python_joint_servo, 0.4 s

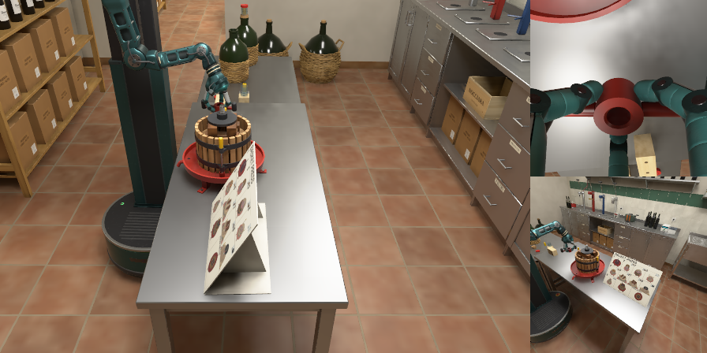R joints -94 4 99 -23 -72 -135, 81 378 175, -8 1 -100, -62 -79 4, 35, tips 0 -25 151, 22 12 151, -24 14 152. Torso joints 829. Base. Camera 1760 592 982, -82 -1 -57, -2 100 2
arm.servo_j([-1.646, 0.063, 1.727, -0.405, -1.259, -2.353])
arm.gripper.move(0.035)
arm.move_thumb(0.000, -0.025, 0.151)
arm.move_index(0.022, 0.012, 0.151)
arm.move_middle(-0.024, 0.014, 0.152)
torso.move(0.829)
base.move(0.000, 0.000, 0.000)

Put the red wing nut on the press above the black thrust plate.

arm.servo_j([-1.453, 0.243, 1.834, -0.247, -1.509, -2.515])
arm.gripper.move(0.021)
arm.move_thumb(0.000, -0.004, 0.140)
arm.move_index(-0.006, -0.003, 0.134)
arm.move_middle(0.006, -0.005, 0.133)
